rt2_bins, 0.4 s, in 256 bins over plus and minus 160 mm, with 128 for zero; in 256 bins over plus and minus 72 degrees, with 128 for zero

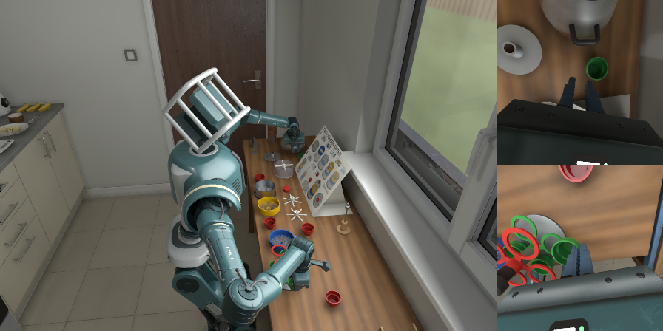R 312 -286 86, -1 12 -99, -1 -99 -12, 3. L 503 637 89, 19 30 -93, 95 -28 11, 19. Base. Camera 105 -1045 1057, 6 85 -53, 100 -9 -3

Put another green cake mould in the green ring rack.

0 128 128 128 128 128 128 255 136 139 115 128 127 124 210 128 128 128
